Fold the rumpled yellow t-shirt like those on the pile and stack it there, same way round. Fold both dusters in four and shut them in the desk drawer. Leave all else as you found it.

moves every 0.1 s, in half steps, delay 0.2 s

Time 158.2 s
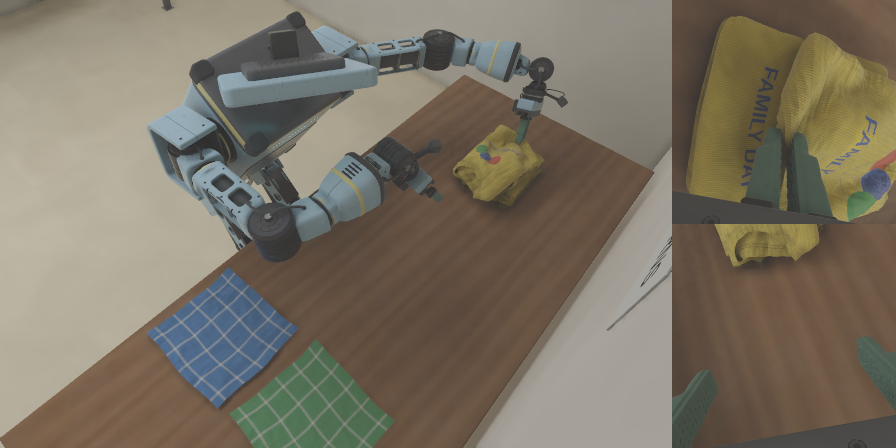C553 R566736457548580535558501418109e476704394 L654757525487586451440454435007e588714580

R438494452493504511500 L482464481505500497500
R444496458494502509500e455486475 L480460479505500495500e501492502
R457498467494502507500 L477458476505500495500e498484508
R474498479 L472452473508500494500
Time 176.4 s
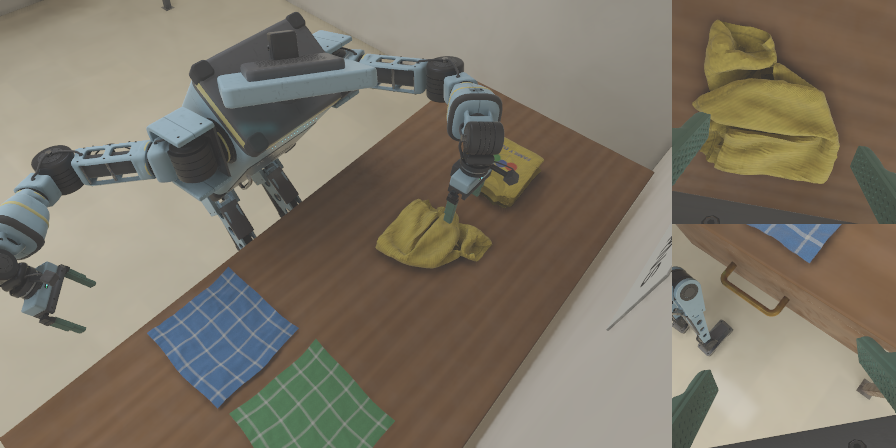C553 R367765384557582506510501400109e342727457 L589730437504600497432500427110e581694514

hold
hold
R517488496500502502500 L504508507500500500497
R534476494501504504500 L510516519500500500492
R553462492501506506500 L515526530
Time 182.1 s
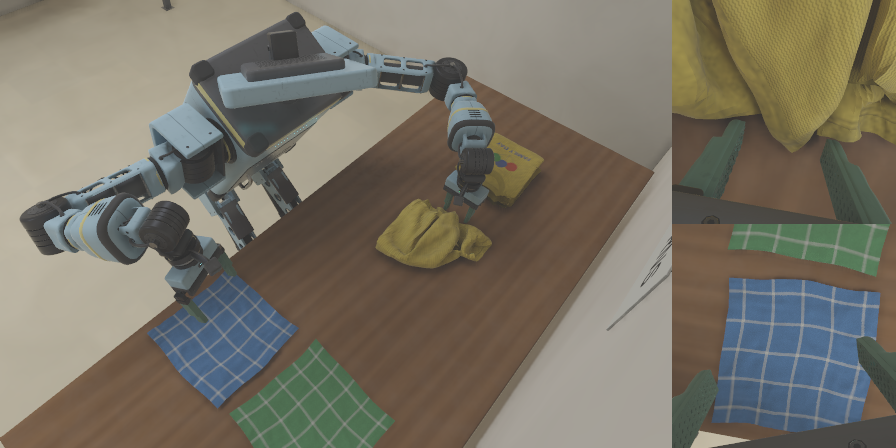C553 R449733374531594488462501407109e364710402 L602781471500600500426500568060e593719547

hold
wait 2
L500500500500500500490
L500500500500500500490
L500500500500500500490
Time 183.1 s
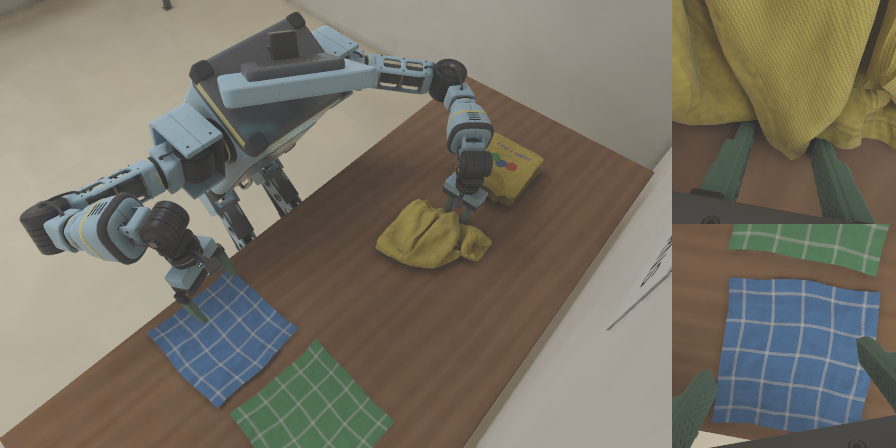C553 R449733374531594488462501407109e364710402 L602782471500600500426500568044e593719547

hold
hold
hold
L500500500500500500490
L500500500500500500490
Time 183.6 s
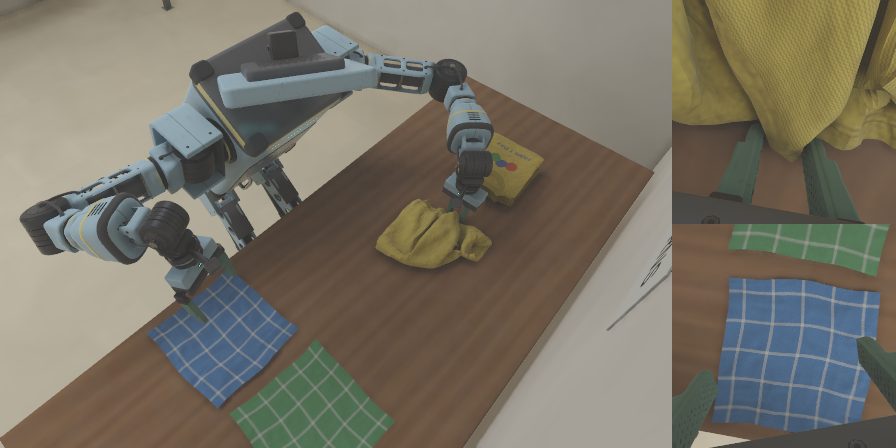C553 R449733374531594488462501407109e364710402 L602782471500600500426500568030e593719547

L500500500500500500492
hold
hold
L500500500500500500503
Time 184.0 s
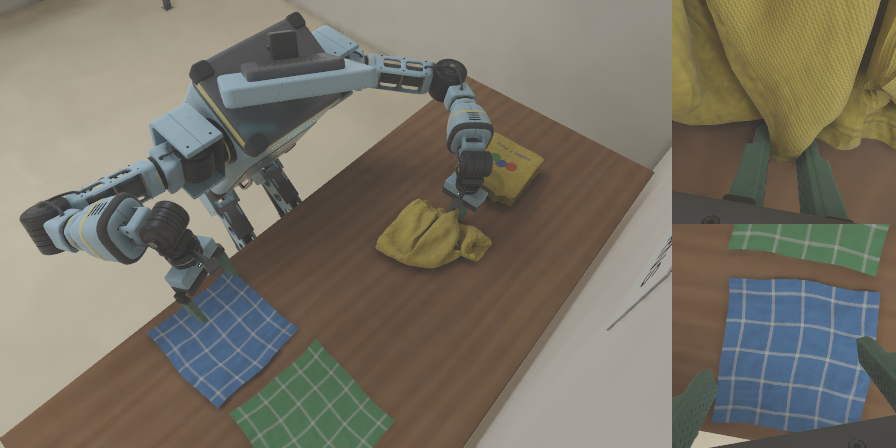C553 R449733374531594488462501407109e364710402 L602782471500600500426500568013e593719547

L500500500500500500494
L500500500500500500492
L500500500500500500495
hold
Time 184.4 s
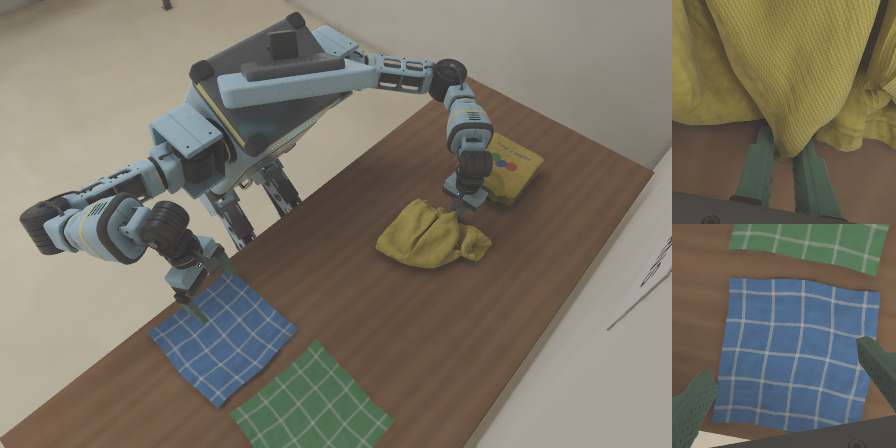C553 R449733374531594488462501407109e364710402 L602782471500600500426500568005e593719547

hold
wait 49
L495480495
L490458489498500501500
L485436484497500503500
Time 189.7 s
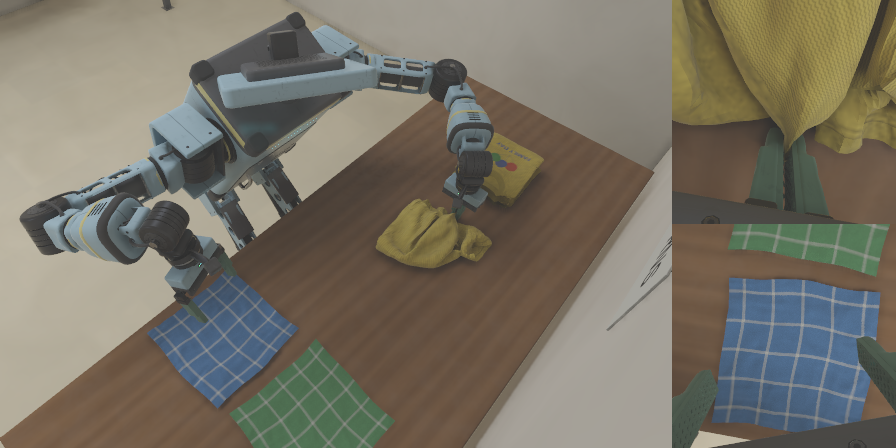C553 R449733374531594488462501407109e364710402 L602779470499600500426500568004e593718546

L482422479497500503500
L478414474495500503500
L470418470495500505500
L462426462494500507500e495468470
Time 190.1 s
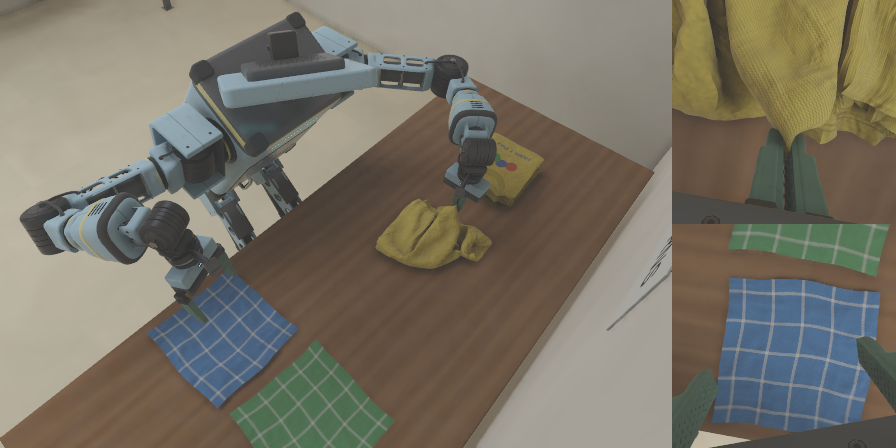C553 R449733374531594488462501407109e364710402 L598764466497600497426500568004e593712544

L454434454494500507500e492466463
L448438450492500506500
L449440448492500508500
L449440448492500508500
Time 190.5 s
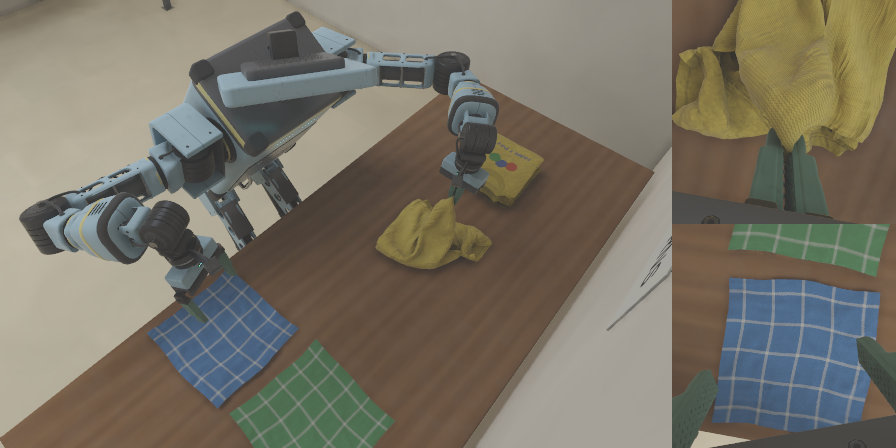C553 R449733373531594488462501407109e364709402 L588749456493599492426500568004e592706537

L445444447492500508500
L439462444492500508500
L433478438490500508500
L432486434489500510500
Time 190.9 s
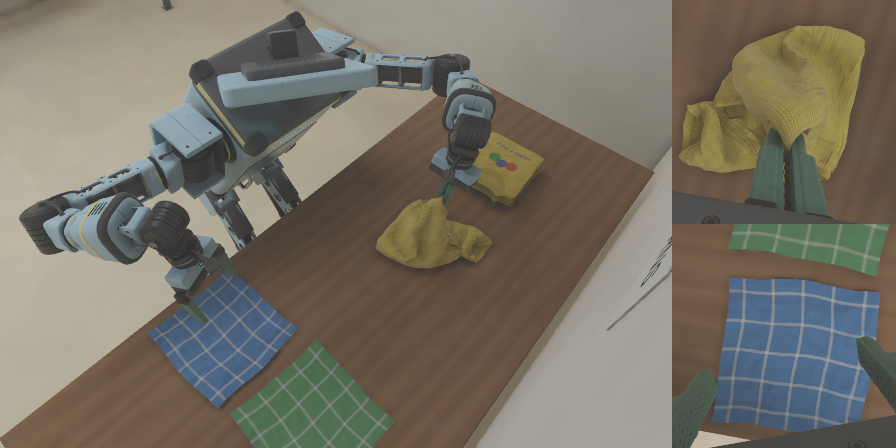C553 R449733374531594488462500407109e364709402 L574737443486598485426499568004e589702527

L432486434489500510500
L431486436489500510500e477494451
L429488435489500510500e476496455
L433504438489500510500e478508456
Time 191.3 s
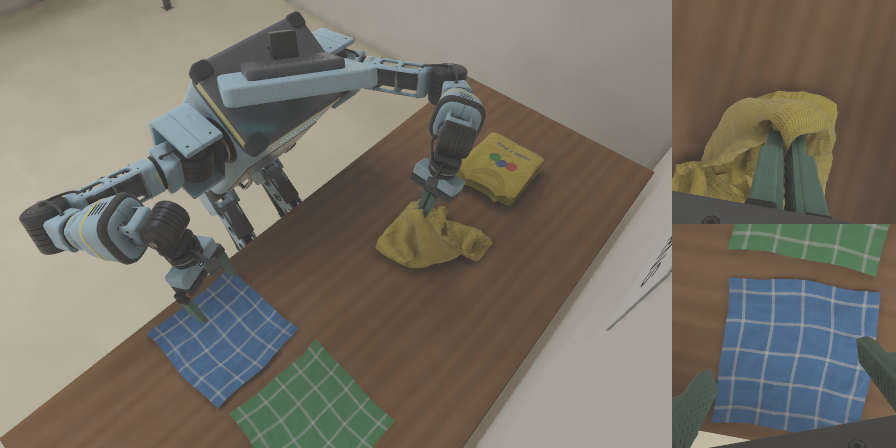C553 R449733374531594488462500407109e364710402 L561734430480596479426499568004e584701515

L435522439489500510500e479520460
L437534439489500510500e477528457
L436536441489500510500e475526457
L436536441489500510500
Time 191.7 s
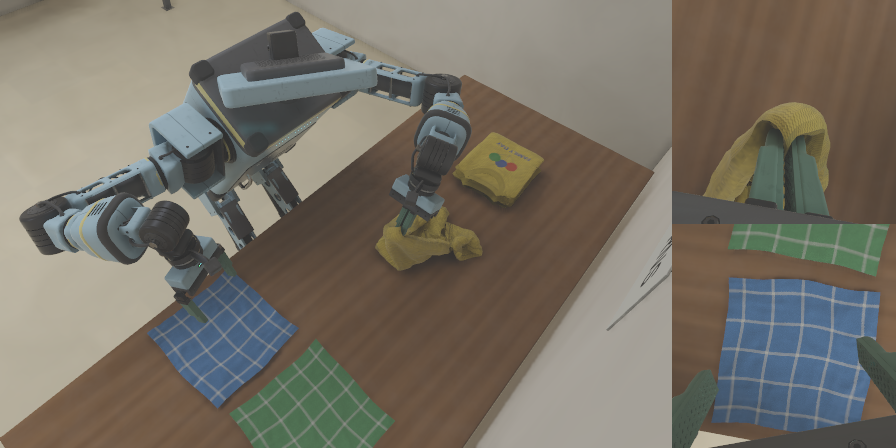C553 R449733374531594488462500407109e364710402 L544739415472591471427499568004e578704505

L438538442490500508500
L439544446490500508500
L442550449490500508500
L449560457492500506500
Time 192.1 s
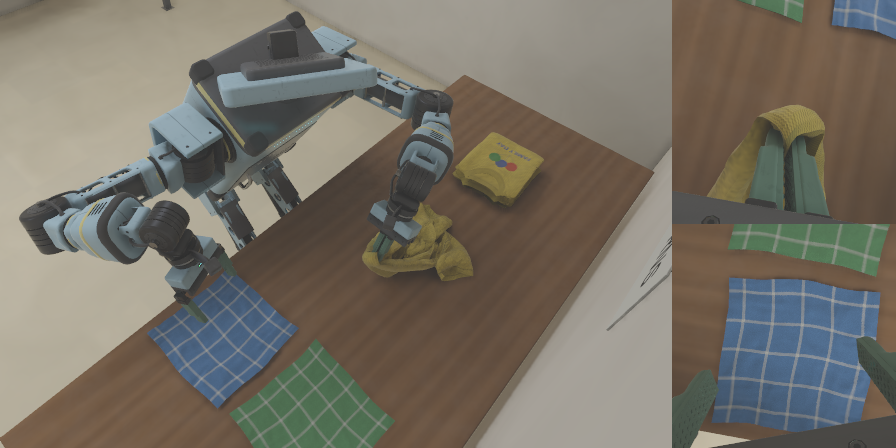C553 R449733374531594488462500407109e364709402 L532747404467588465427499568004e572711496

L454570462493500504500
L457572465492498506500
L457570467494498507500
L466556471495500505500
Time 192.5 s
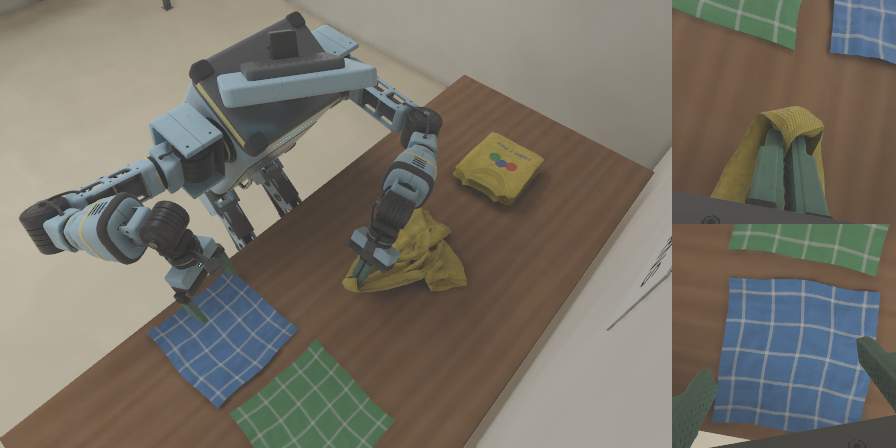C553 R449733374531594488462500407109e364709402 L521761395463584460427500568004e566720490

L476540480
L488522491
hold
hold
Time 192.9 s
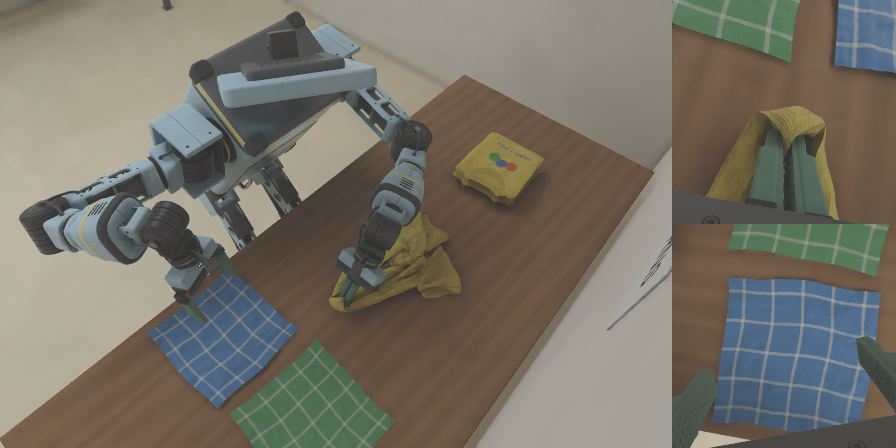C553 R449733373531594488462501407109e364709402 L516771390461582459427499568004e561726486

hold
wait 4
L500500498500500500522
hold
hold
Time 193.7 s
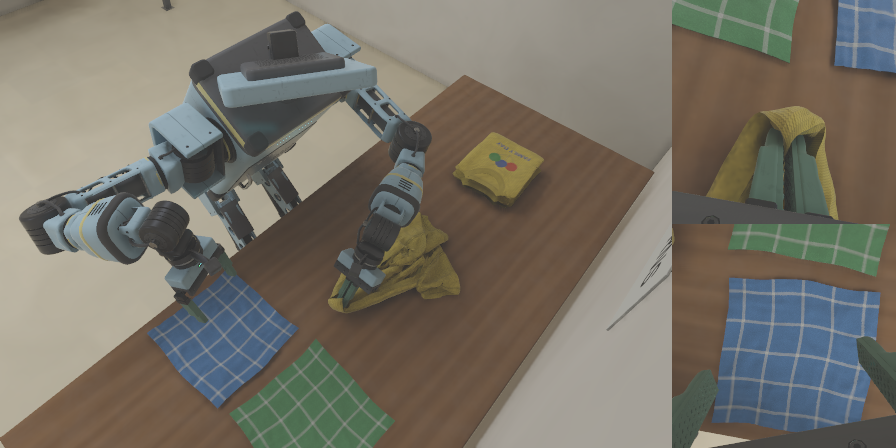C553 R449733374531594488462501407109e364709402 L516771390461582459427500568004e561726486

hold
L500498502
L501496502
L507482506
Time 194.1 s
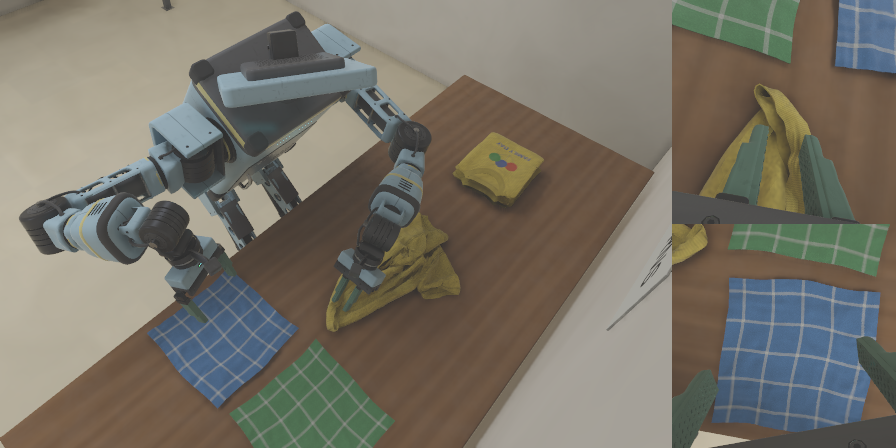C553 R449733374531594488462501407109e364709402 L516771390461582459427500568026e561726486

L519450517500500498503
L528424527503500497504
L534414531
L537420534505500497503
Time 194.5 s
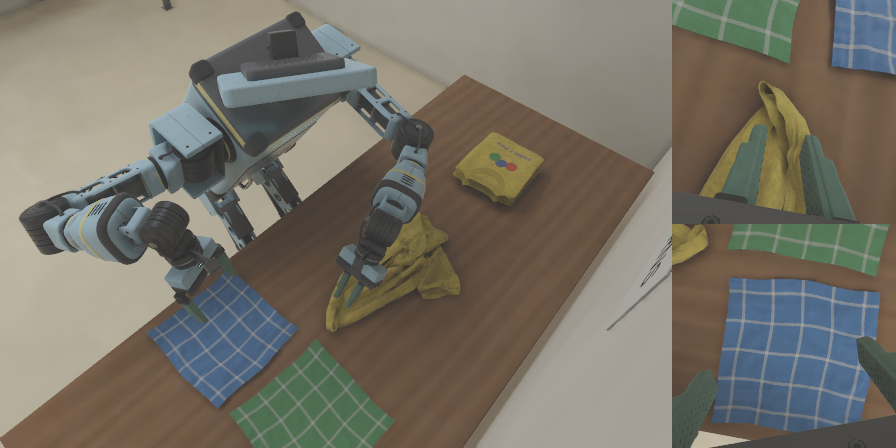C553 R449733374531594488462501407109e364709402 L520761394462583459427500568030e565721489

L547434542507498496500
L558442551508496494503
L563448554508494494500
L563448554508494494503
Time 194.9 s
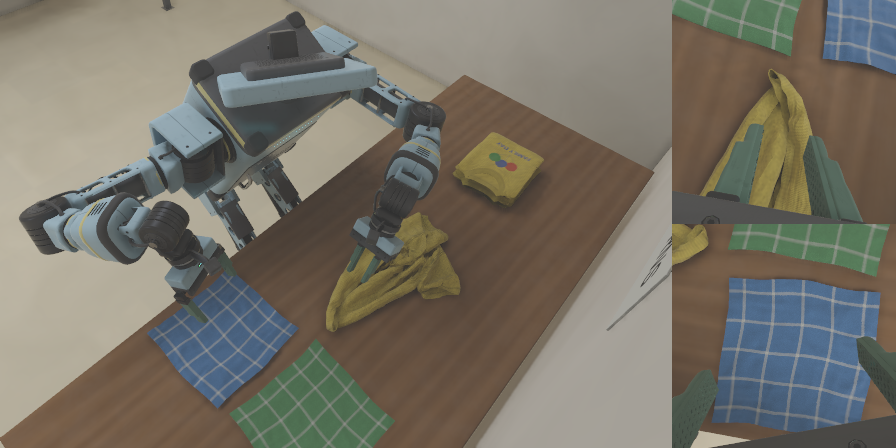C553 R449733373531594488462501407109e364709402 L528747401465585462426500567036e572711496

L563448554510494494500
L561448554510496494504e525456541
L561448552508496492500e521458542
L563448552508494492503
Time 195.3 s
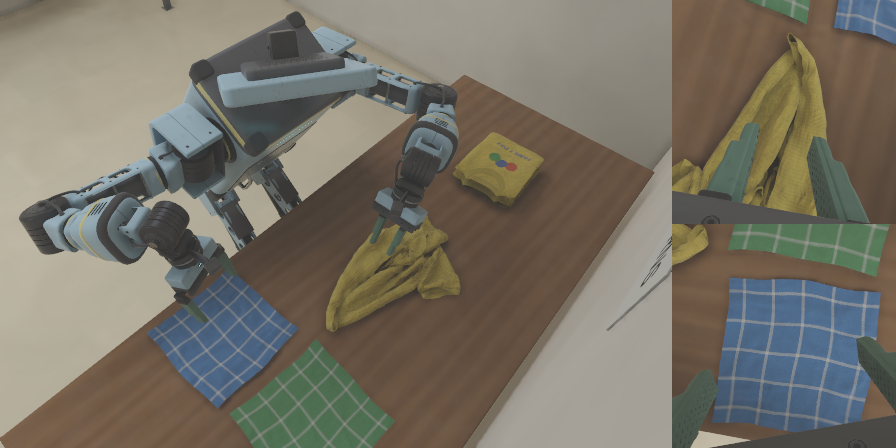C553 R449733374531594488462501407109e364710402 L542735413471589465423499563043e579703506

L563450554510494494500
L564458557510494494504
L568466560510494492500
L571474563510494492504
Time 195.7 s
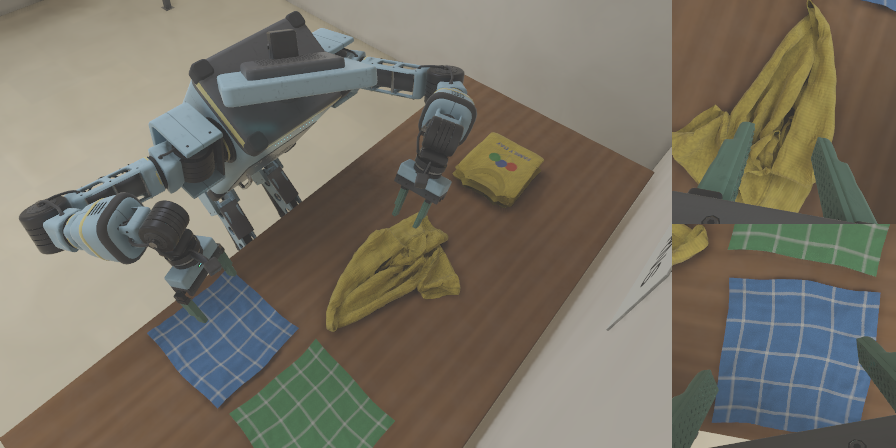C553 R449733374531594488462501407109e364709402 L556724425477593470420500560050e583697515

L573476563512492493500
L573476563512492493504
L571478563510494492500
L566480557510494494500
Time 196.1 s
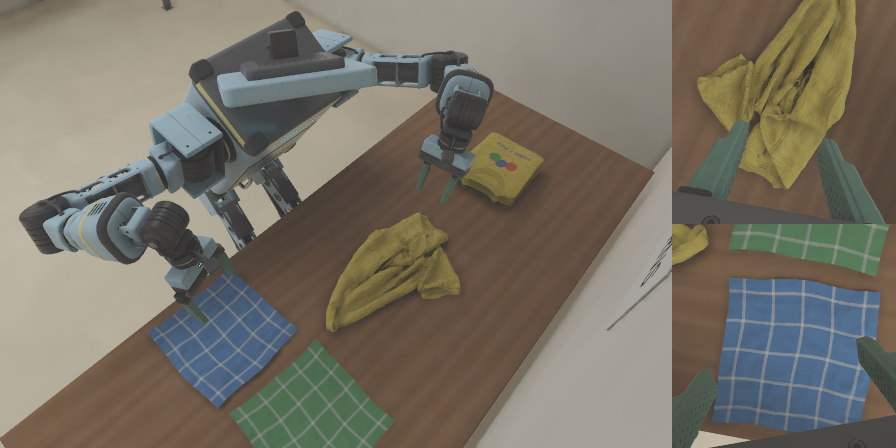C553 R449733374531594488462501407109e364709402 L572717439484596476417500555058e586693525

L553482546507494496500e504482528
L534488531505496495500
L515494514
L503500503502500500503
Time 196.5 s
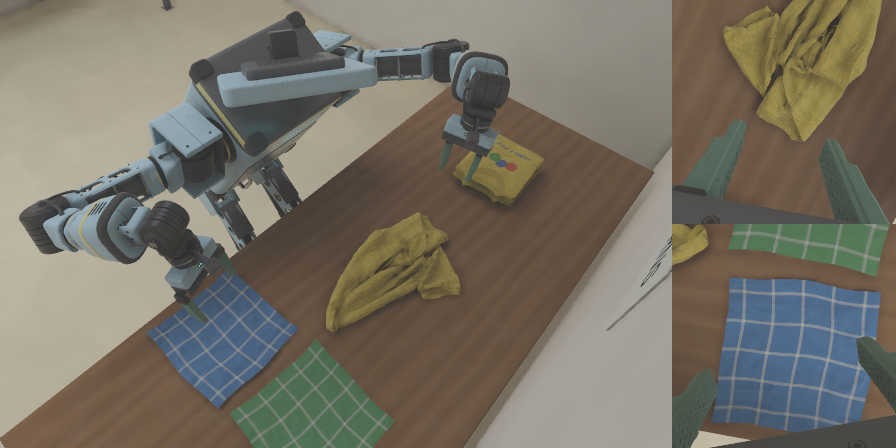C553 R449733374531594488462501407109e364709402 L585713452489598482414500551058e587690532

L500502498
L500502498500500500500
L500500500
hold
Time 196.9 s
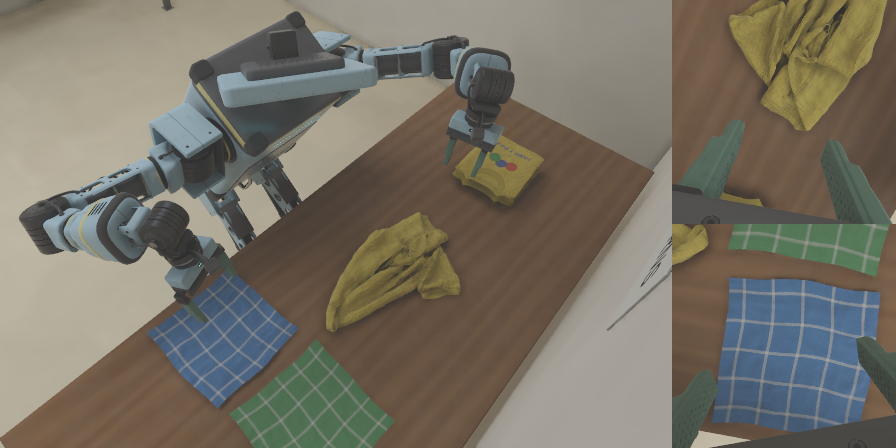C553 R449733373531594488462501407109e364709402 L586713452489598483414500551061e587690532

hold
R515500506502502500500 L500504502498492500500
R530498513504502501495 L499508506498484500497
R547498520504500501500 L500512510496476499500
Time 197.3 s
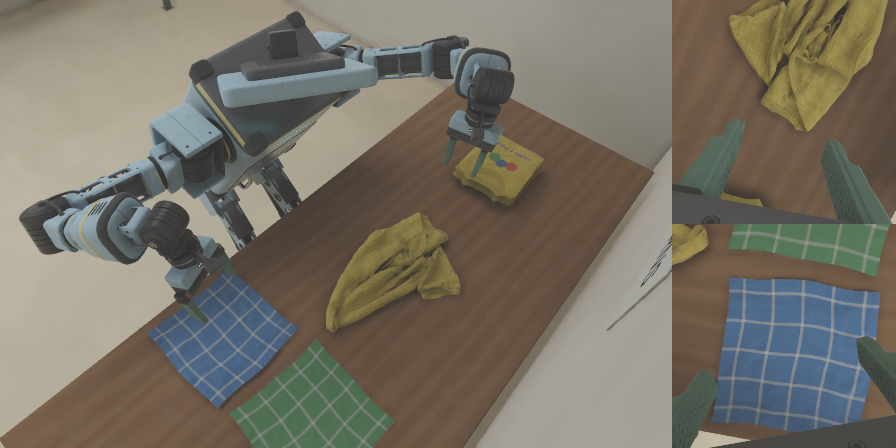C553 R450733374531594488462501408109e365710401 L585713452490598482413500549061e587690533

R560496525506502501495 L499514512494468499500
R565496528508502502500 L499516514494466499500
R567496529508502500495 L499516514494466501500
R565496528506502499500 L501516515494466501500
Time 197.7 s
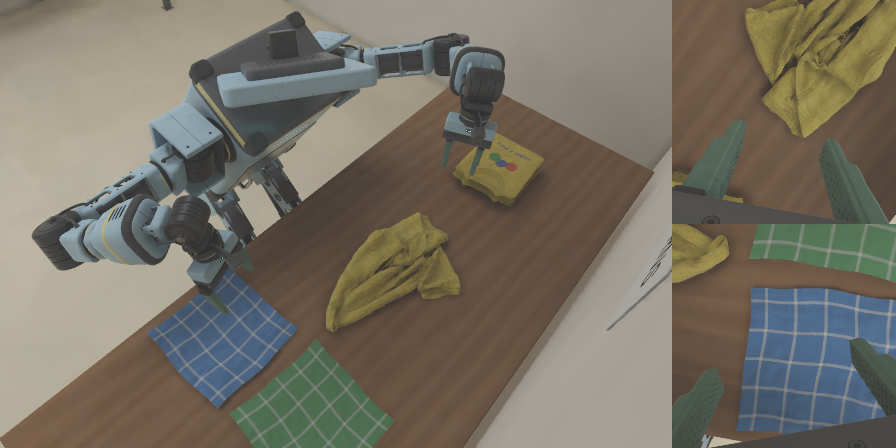C553 R462732379529595492461505408099e376712391 L585716455495597476404503529058e589692539

R565496528506502501496 L501516515494466499497
R565496528506502501500 L499516514494466499497
R566496526508502500495e573502470 L499516514494466499500
R566496526508500500500e570496476 L501516515494466499500
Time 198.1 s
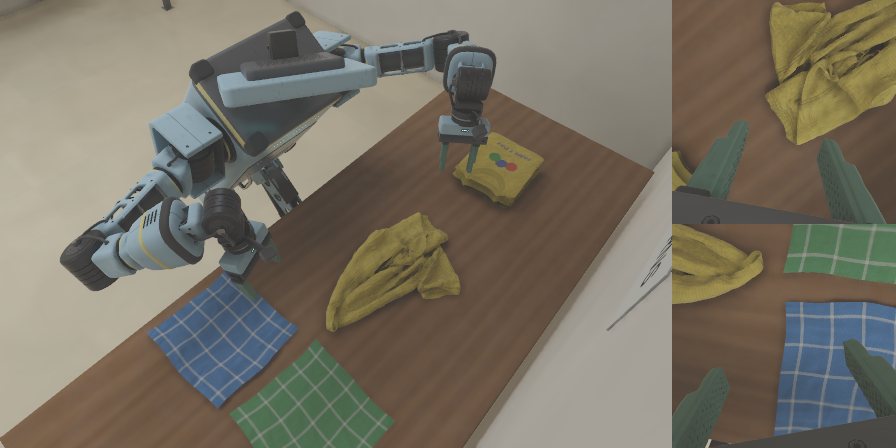C553 R477731385529596496459509409090e393714381 L585720458503596471400504503055e590694545

R565496528506500501496e573496479 L500514516494466499500
R565496528506502501500e578502482 L498514516494466499500
R565496528506502499495e573502487 L500516516494464499500
R565498528508502500500e574500491 L501518515494466501500
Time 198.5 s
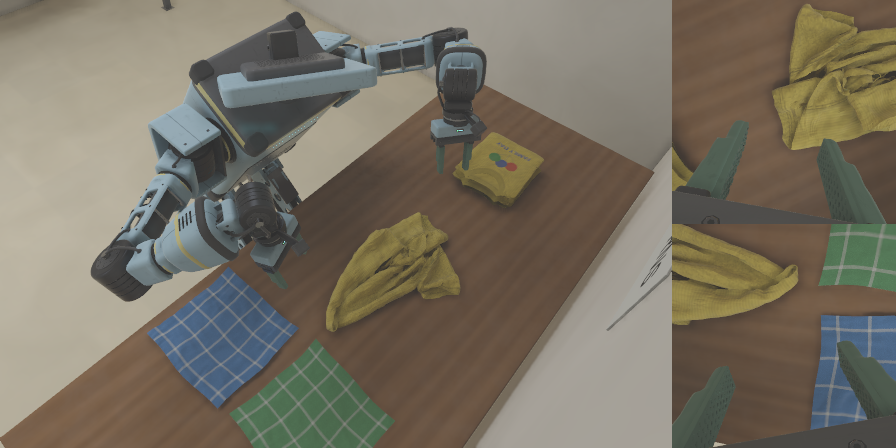C553 R491730391528596501458513410081e410714377 L585723461512594469403505476055e591694551

R565496528508502500496e571496495 L498516516494466501497e498496516
R565496528506502501500 L498516516494466499500
R565494528506502501495 L500514516494466499500
R565496528506502499500 L500516516496466499500
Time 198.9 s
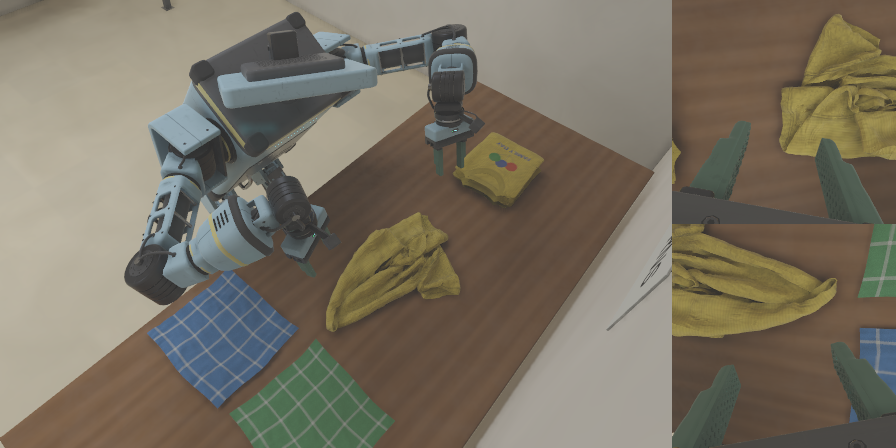C553 R508729398527596506456518412067e426713375 L585727465523592469414504449052e591694554

R566496526506502499496 L500516516496466499500
R566496526508502500500 L500516516494466499500
R563496528508502500497 L498516518494466499500
R550496522 L499512514496472499500
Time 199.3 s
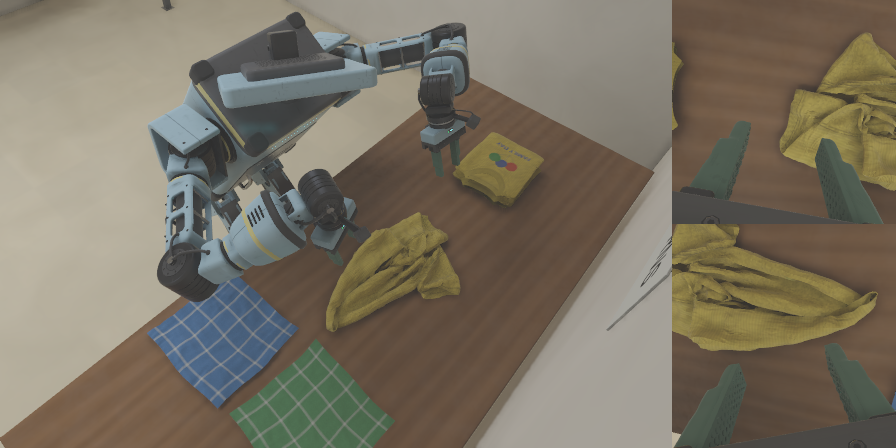C553 R520729404526596511455522414063e441712377 L585730468530591471428502430052e591695556

R536498515502500500500 L500508510496480499500
R519498507502500500500
hold
R500500500 L500500500500500500500
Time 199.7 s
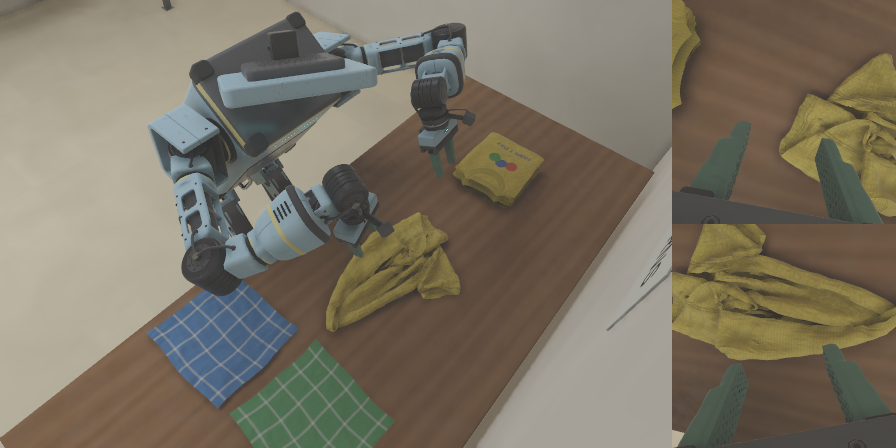C553 R529728407526596513454524414060e450712379 L585732471535590474440500420052e591695556

hold
L500500500500498500497
R499502498500492500500 L500504498501492502500
R497504495498484501500 L497510495501484504500
R498506491495474503500 L494516492502476509500
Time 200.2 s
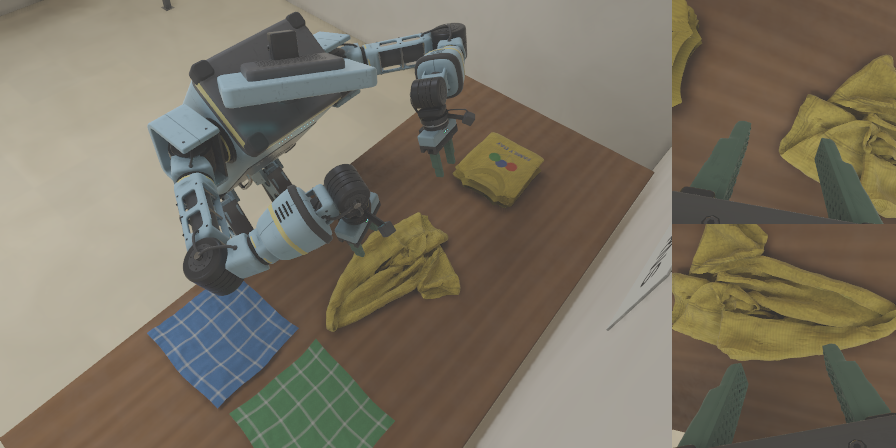C553 R529728407526596514456524413060e450712379 L585733470535590475442500418049e591695556

R498506489495468503500e504494501 L494518490502470511500e499494469
R499508487493466502500e498484500 L495520488502466511500e498494465
R497506487493464502497e496480499 L492520490502464511500e498498465
R495506486495464505500e501488502 L490522489503466511500
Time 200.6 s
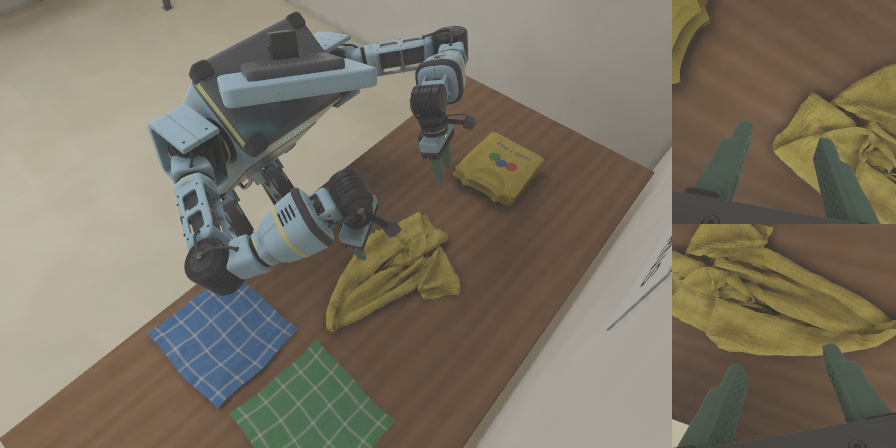C553 R528730405521597515476520405060e450711379 L583736468533593483461497408049e591695549

R497506489495464505500e506494501 L490520489503466511497
R498508489493464502500e506490501 L492520490502466511497
R497510487493466502500e501484502 L492522490502466511500
R497500487493466502500e503482503 L493514488502464509500
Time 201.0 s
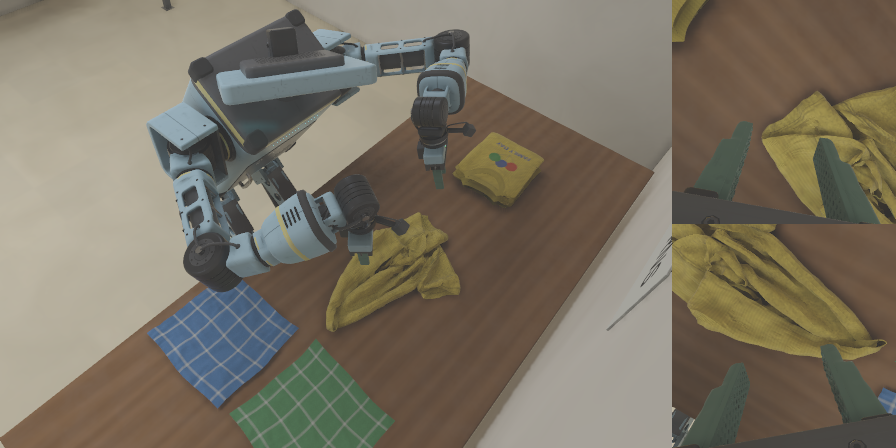C553 R527731403514598516500516401057e451709380 L582741466529595493484497401046e591696542

R497508487495464503500e503484503 L490520489502464509500
R497512487495464505500e503488503 L490526489503466511500
R499502487493464502497e503482503 L493516486502466511500
R497510487493466502497e499484504 L490524489502466511500
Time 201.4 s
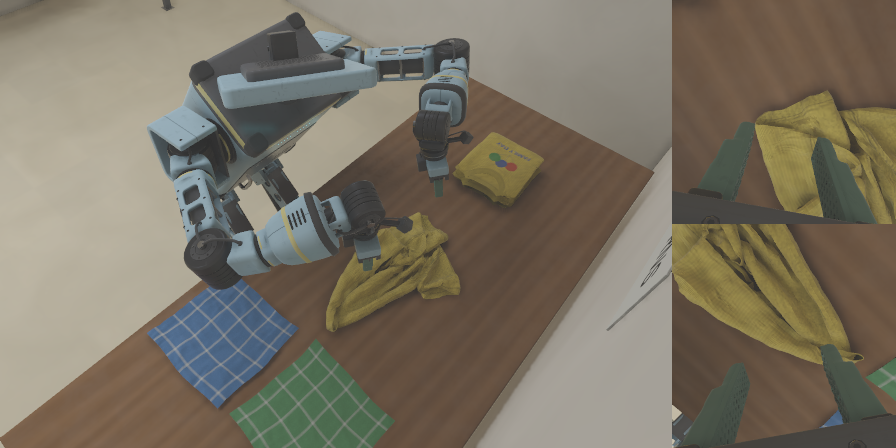C553 R527732399507599515530512405057e451704380 L580745463522598502515498401046e590696536

R497506487494466501500e501482502 L491524487498466508500
R499504485494464501500e503490503 L491524486497468505500
R499508485496464499500e504498501 L492526484495468505497
R499508487496464499500e502502500 L492530484497468505497
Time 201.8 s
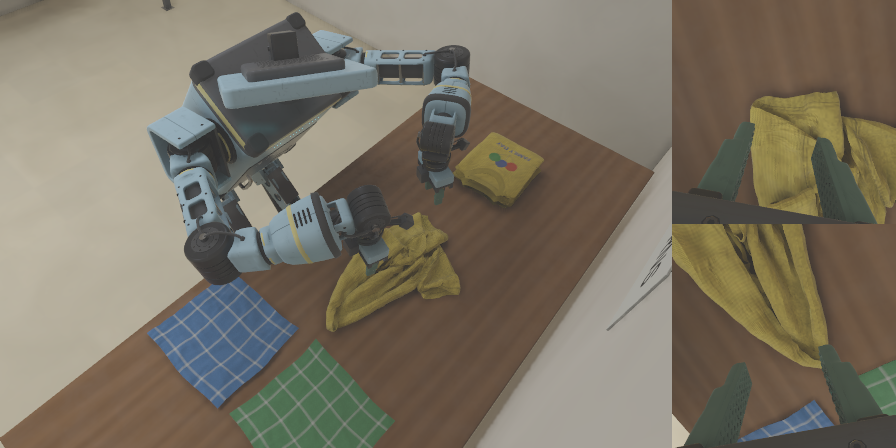C553 R526733397503599512551509414054e452701381 L578750461515599506537500407046e589699532

R497506487494464499500 L492526484495468505500
R497506487494464499500 L491528486495466505500
R499504485494464499497 L494526484495466505500
R501508486496464499500e500486502 L494528482497468505500
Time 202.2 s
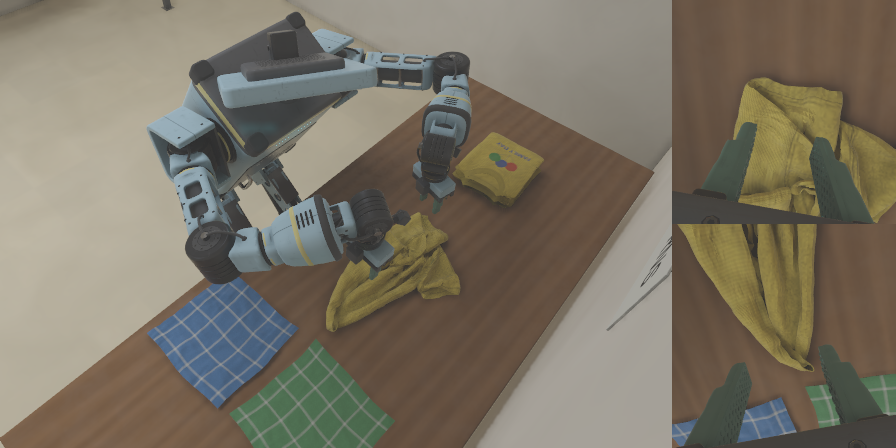C553 R526735394501600509573506432054e452702381 L576756458510599505559498419043e589703529

R501508486496464499500e498482501 L494528484497468505500
R499506487494464499500e494488501 L492528484495468505500
R498508489494468499500e496500499 L491526486495470505500
R498504491498480500500 L494516490497482503500e498494493
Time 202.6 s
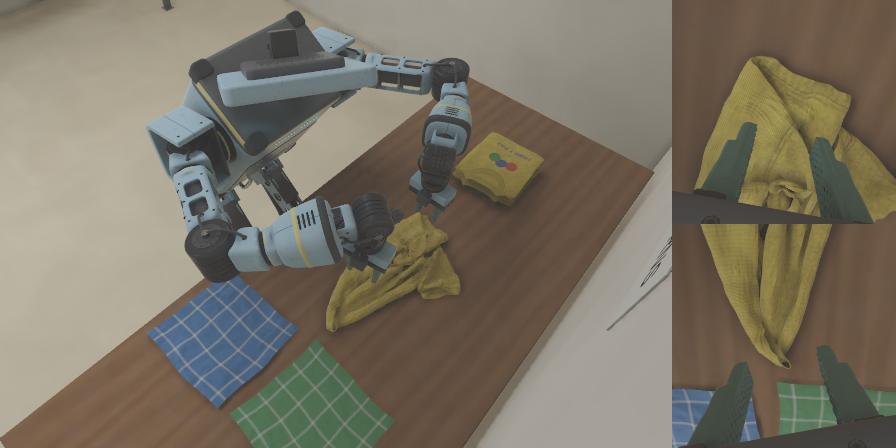C553 R526737391499600506589503454051e452700381 L575762454505600504577499437043e589706526

Le495464495
Le493460496
L500498500500500500500e492460498
R500500500498498500500 L500500498500498500500e491462496
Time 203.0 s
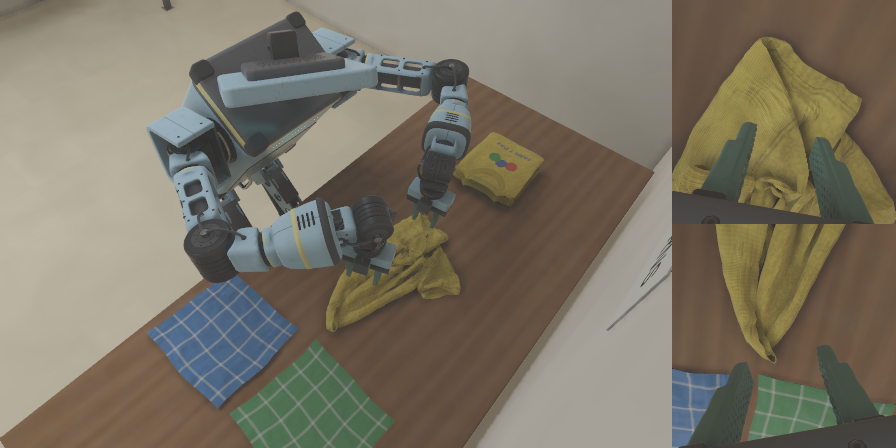C553 R526737389499600504594502465051e451700381 L574765452503600503584499446043e588702526

R499504496498486500500 L497512495500486502500e495482497
R500502490496474499500 L493520488497476503500e496496491
R501506488496472499500 L489524485497476505500e486470482
R500506492498478500500 L495518488497480503500e473436477
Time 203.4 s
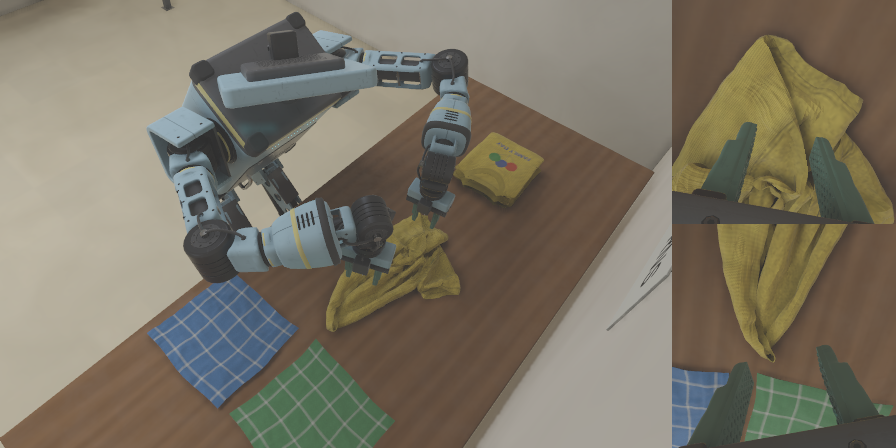C553 R526738389499600503596501472051e451700381 L573766451502600502588500452043e587697524

R499502496498488500500 L501504494498488500500e477446486
hold
hold
hold
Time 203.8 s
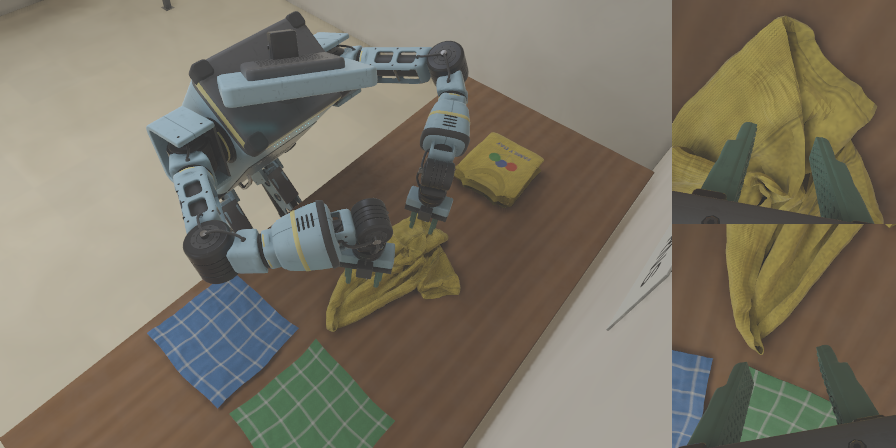C553 R526739387500600501599501486051e451701381 L572769449500600501593500463043e582688520

L502512500500502500500
L502526499500504500500
L507540498500504500500
L507548498500506500500
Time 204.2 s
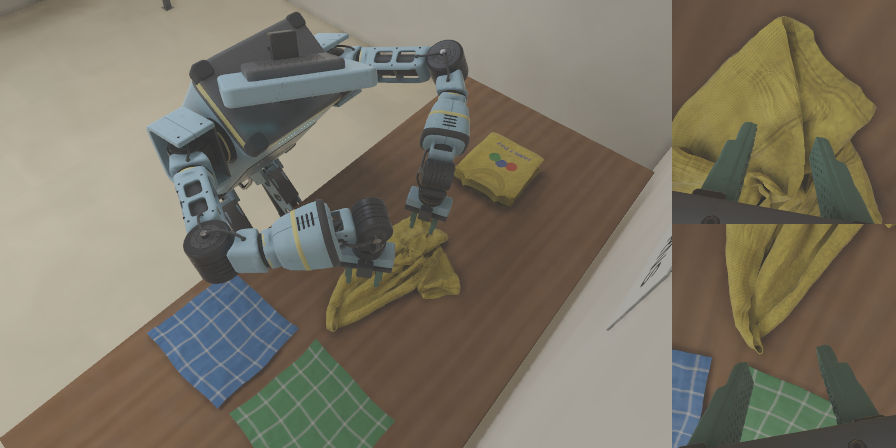C553 R526738387500600501599501486051e451701381 L573771449500600501593500462043e583690520

L504544499500506500500
L504530499
L502514499500502500497
L500506500500502500496
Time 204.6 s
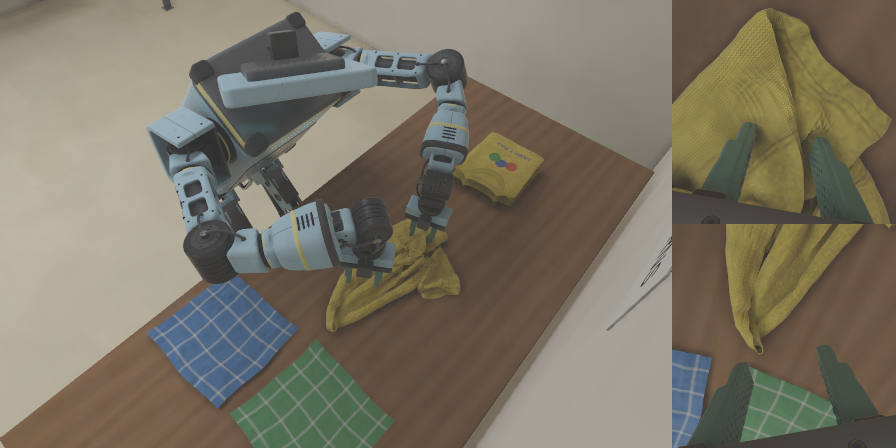C553 R526739387500600501599501486051e451701381 L574781449500600501591500459043e584695518

L500504500500500500510
L500504502500500502503
hold
hold
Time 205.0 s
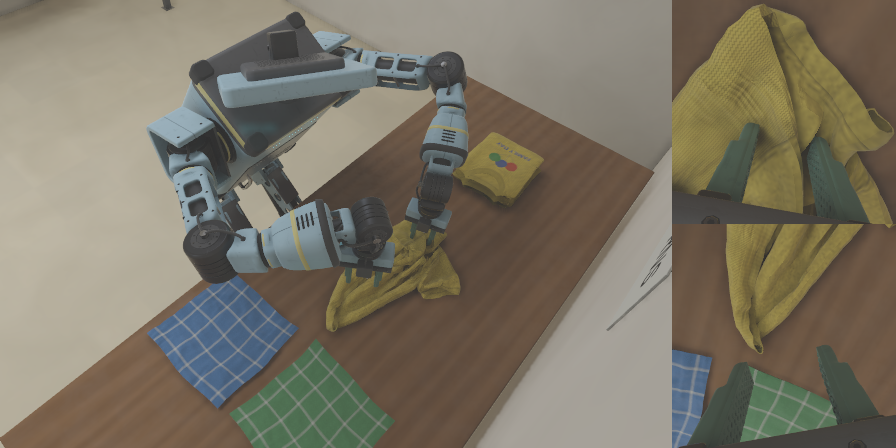C553 R526738387500600501599501486051e451701381 L574781449500600500591500458042e584695518

hold
L498504501502500500491
L500504500
L502504500500498500490
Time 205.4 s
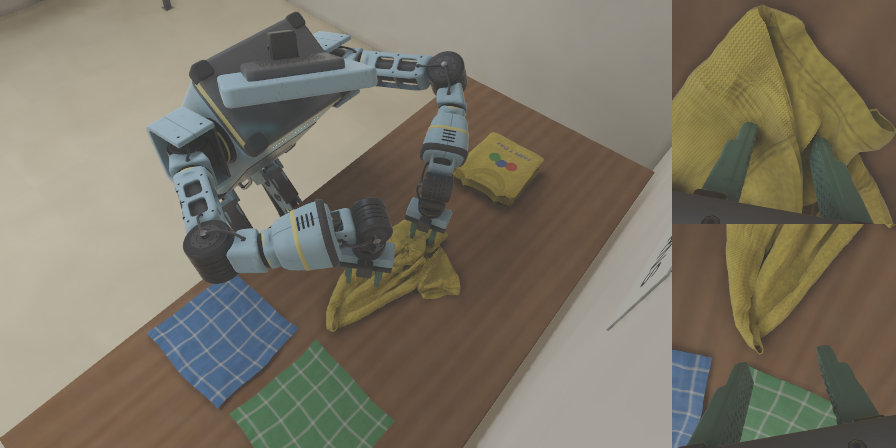C553 R526738387500600501599501486051e451701381 L574781449500600500591500458033e584695518

L502504500500500500490
L502504500502500500490
L502504499501500502490
L504504499500500502493
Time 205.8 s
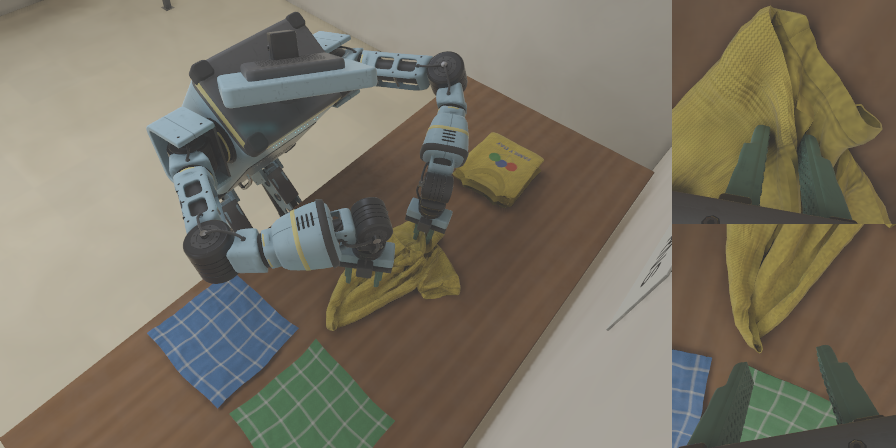C553 R526738387500600501599501486051e451701381 L575781449500600500591500458014e584695518

L504504499500500500493
L504504499
hold
L504504501
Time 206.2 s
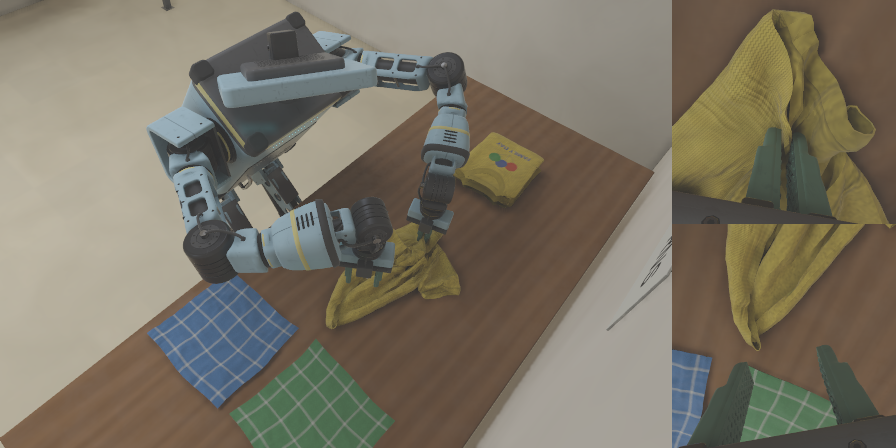C553 R526738387500600501599501486051e451701381 L575781448500600500591500458006e584695518

hold
hold
L502504500
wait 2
L499496504500504500500
L498486508500508500500
L495476511500514500500
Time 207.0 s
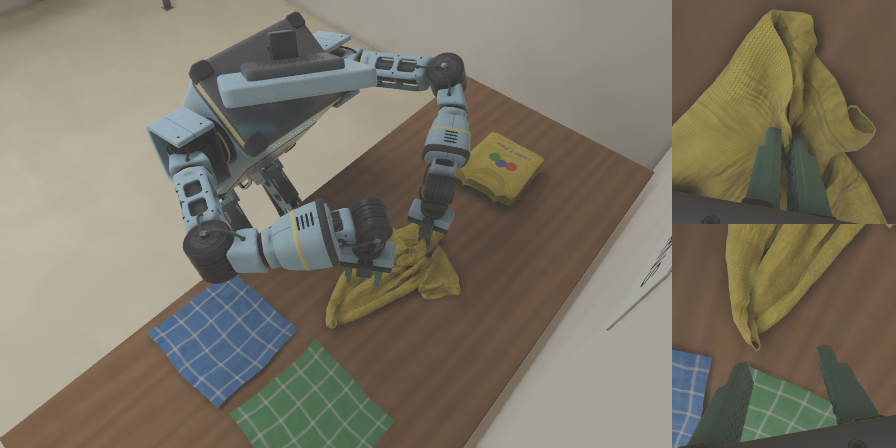C553 R526738387500600501599501486051e451701381 L576781448500600500591500457006e584695518

L493466513500518500500
L490462514500520500500
L490464514500518500500
L493472513500514500500e498480510
